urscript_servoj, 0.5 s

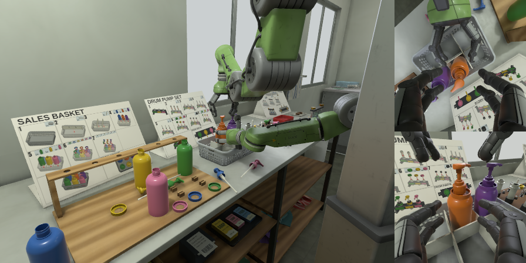R joints -57 -9 41 41 78 58 -4, 527 138 945, 97 9 -24, 9 -100 0, 68, tips 18 -42 147, 18 42 147, -18 42 146, -18 -42 147. L joints -6 7 52 56 115 153 27, 555 144 1045, 0 0 -100, 8 100 0, 66, tips 18 41 147, 18 -41 147, -18 -41 146, -18 41 146. Torso joints 837. Base. Camera -374 493 1276, 92 -22 -31, -23 -97 0
servoj([-0.9955, -0.1578, 0.7120, 0.7123, 1.3644, 1.0195, -0.0750]) # right
rq_move(117) # right
set_thumb([0.018, -0.042, 0.147]) # right
set_index([0.018, 0.042, 0.147]) # right
set_middle([-0.018, 0.042, 0.146]) # right
set_ring([-0.018, -0.042, 0.147]) # right
servoj([-0.1131, 0.1227, 0.9088, 0.9777, 2.0114, 2.6788, 0.4723]) # left
rq_move(122) # left
set_thumb([0.018, 0.041, 0.147]) # left
set_index([0.018, -0.041, 0.147]) # left
set_middle([-0.018, -0.041, 0.146]) # left
set_ring([-0.018, 0.041, 0.146]) # left
set_torso([0.837])
set_base([0.000, 0.000, 0.0000])

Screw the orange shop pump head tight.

servoj([-0.9956, -0.1565, 0.7103, 0.7114, 1.3632, 1.0195, -0.0735]) # right
rq_move(116) # right
set_middle([-0.018, 0.043, 0.146]) # right
servoj([-0.1155, 0.1227, 0.8607, 0.9928, 2.0796, 2.5999, 0.6107]) # left
rq_move(177) # left
set_thumb([0.018, 0.028, 0.146]) # left
set_index([0.018, -0.028, 0.146]) # left
set_middle([-0.018, -0.028, 0.146]) # left
set_ring([-0.018, 0.028, 0.146]) # left
set_base([0.000, 0.000, -0.0003])
